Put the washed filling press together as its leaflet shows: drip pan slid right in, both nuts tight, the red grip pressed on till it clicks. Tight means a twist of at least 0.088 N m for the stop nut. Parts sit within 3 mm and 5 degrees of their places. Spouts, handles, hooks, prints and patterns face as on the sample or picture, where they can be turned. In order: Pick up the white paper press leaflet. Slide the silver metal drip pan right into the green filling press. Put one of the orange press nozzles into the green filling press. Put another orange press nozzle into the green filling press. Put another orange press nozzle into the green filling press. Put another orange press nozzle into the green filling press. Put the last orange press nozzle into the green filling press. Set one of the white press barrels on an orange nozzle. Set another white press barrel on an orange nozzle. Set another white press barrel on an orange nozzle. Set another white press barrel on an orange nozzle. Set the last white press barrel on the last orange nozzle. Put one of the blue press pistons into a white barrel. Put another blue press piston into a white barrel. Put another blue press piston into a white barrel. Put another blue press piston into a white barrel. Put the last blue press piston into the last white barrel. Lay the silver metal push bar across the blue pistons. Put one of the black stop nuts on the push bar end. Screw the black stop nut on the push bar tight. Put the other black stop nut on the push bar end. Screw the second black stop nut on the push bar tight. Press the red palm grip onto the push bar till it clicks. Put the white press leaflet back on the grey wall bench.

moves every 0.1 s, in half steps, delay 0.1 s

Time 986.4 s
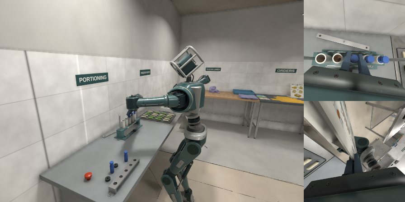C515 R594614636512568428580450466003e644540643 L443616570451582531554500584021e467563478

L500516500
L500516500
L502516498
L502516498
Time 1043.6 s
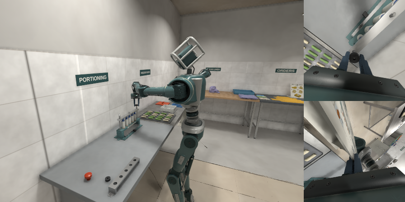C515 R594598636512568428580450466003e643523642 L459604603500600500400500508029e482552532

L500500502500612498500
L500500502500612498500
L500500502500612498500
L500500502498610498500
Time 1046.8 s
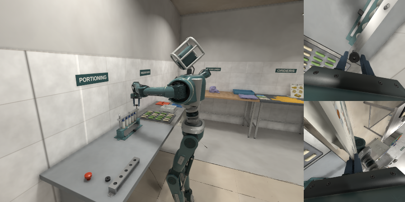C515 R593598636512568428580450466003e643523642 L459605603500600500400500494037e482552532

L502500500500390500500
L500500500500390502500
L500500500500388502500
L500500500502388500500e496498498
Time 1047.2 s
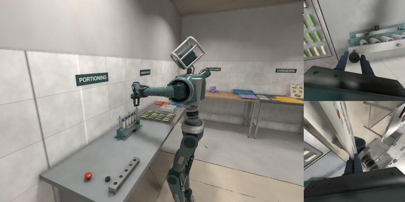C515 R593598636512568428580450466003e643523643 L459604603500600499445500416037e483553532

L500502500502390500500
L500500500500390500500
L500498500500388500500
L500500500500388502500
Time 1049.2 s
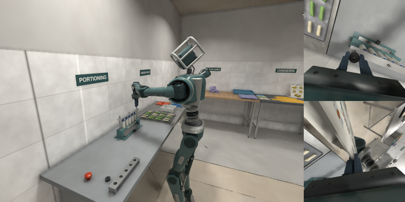C515 R593598636512568428580450466003e643523643 L459605603500600500460500408029e482553532

L500500500500612500500
L500498500498612500500e500490500
L500498500498612500500
L500498500500610500500
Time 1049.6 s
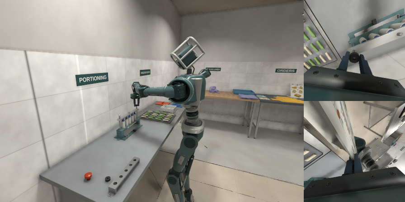C515 R593598636512568428580450466003e643523642 L459605603500600500405500468029e482552532

L500498500500610498500
L500498500498612498500e502488502
L500498500500612500500
L500498500500610500500
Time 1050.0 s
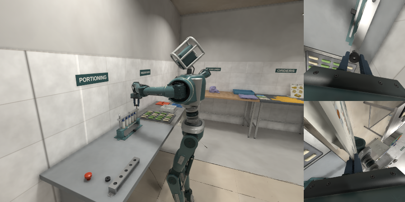C515 R593598636512568428580450466003e643523642 L459605603500600500408500539029e482552532

L500498500500610498500
L500498500500612498500
L500498500498612500500
L500498500498612500500
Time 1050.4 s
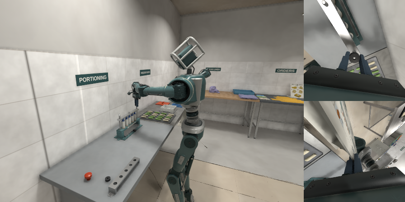C515 R593598636512568428580450466003e643523642 L459605603500600500476500597029e482551532

L500498500498612500500e500488502
L500498500500610500500
L500498500500610498500
L500498500498612500500
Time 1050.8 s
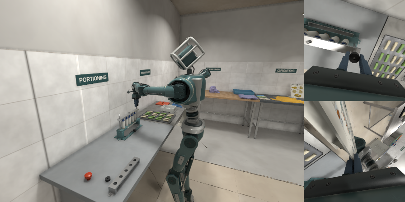C515 R593598636512568428580450466003e643523642 L459605603500600500555500584029e482550532

L500498500500604500500
L500498500500564500500
L500498500500524500500
hold
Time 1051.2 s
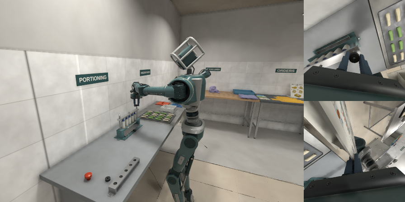C515 R593598636512568428580450466003e643523642 L459605603500600500588500547029e482550532

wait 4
L500496500
hold
hold
L500496500500454500510
L500496500500408500508e502496502
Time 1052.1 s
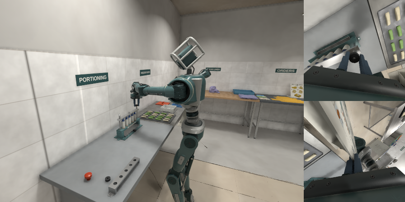C515 R593598636512568428580450466003e643523642 L459604603500600500581500558034e482550532

L502498500500390500500
L500502500500390500500
L500502500500390500500
L500500500500388502500e498496500
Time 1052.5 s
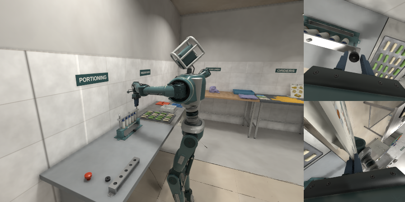C515 R593598636512568428580450466003e643523643 L459604603501600500513500599037e482551532

L500500500500388502500
L500500498500388500500
L500500498500390500500
L500502500500390500500
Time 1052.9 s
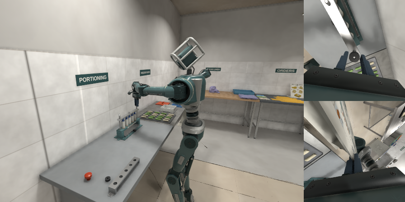C515 R593598636512568428580450466003e644524642 L459604603500600500436500577037e482551532

L500500500500390502500
L500500500500388502500e500496500
L500500500500388500500
L500500500500388500500
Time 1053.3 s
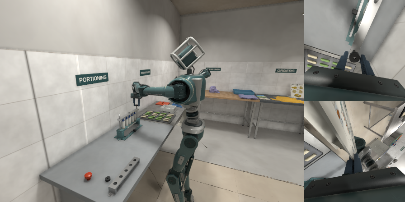C515 R593598636512568428580450466003e643523642 L459604603500600500400500505037e482551532

L500500500500390500500
L500500500500390502500
L500500500500388502500
L502500500502388500500e498504498
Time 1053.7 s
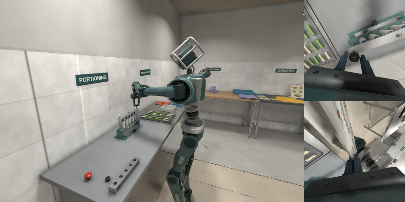C515 R593598636512568428580450466003e643523642 L459604603500600499422500438037e483552532

L500500500502390500500
L500500498500390502500
L500500500500388502500
L500500500500388500500e500498500
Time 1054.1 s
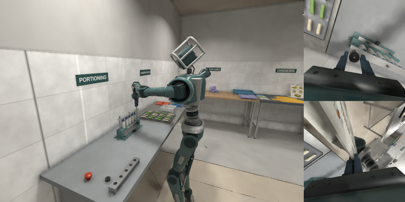C515 R593598636512568428580450466003e643523643 L459604603500600500504500400037e483554532

L500500500500390500500
L500500500500390502500
L502500500500390502500
L500500500502388500500
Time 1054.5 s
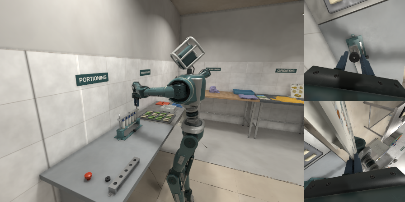C515 R593598636512568428580450466003e643523642 L459604603500600499576499435037e483555533

L500500500502388500500
L500500500500404500488e500498500
L500500500500482500500
L498500500500564500500
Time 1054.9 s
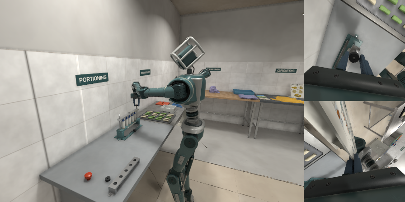C515 R593598636512568428580450466003e643523642 L459604603501600500599499484030e483555532

L500500500500604500500
L500500500500610500500
L500500500500610500495
L500500500500612500500
